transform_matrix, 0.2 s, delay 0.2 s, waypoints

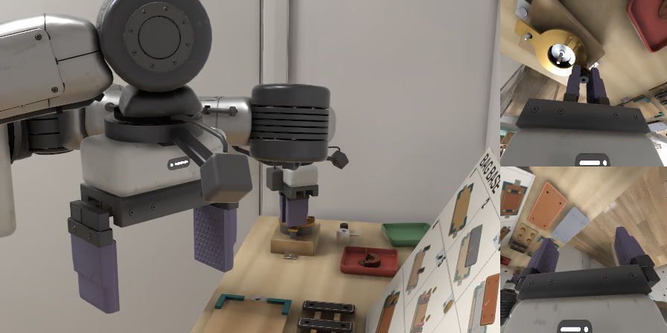R 581 39 268, 0 0 -100, 0 -100 0, 94. L 169 626 69, 0 1 -100, 91 -40 0, 15. Base. Camera 979 -241 473, -71 66 -25, 68 73 0
right matrix: 1.000 0.000 0.000 0.581 0.000 -1.000 0.000 0.039 0.000 0.000 -1.000 0.268; gripper: 0.094
left matrix: 0.404 0.915 0.000 0.169 0.915 -0.404 0.005 0.626 0.005 -0.002 -1.000 0.069; gripper: 0.015
base: 0.000 0.000 0.000

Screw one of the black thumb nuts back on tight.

right matrix: 1.000 0.000 0.000 0.582 0.000 -1.000 0.000 0.039 0.000 0.000 -1.000 0.268
left matrix: 0.931 0.366 0.004 0.169 0.366 -0.931 0.004 0.626 0.005 -0.002 -1.000 0.069; gripper: 0.000
